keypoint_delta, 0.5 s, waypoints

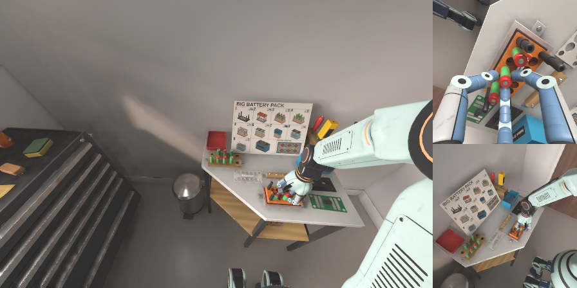R 307 601 276, -1 100 0, 7 0 100, 24, tips 0 -20 146, 18 10 147, -17 10 146. Base. Camera 682, 0 72 69, 100 0 0

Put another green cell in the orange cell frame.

R477456519499500495500500504t500500500i501501500m500500500
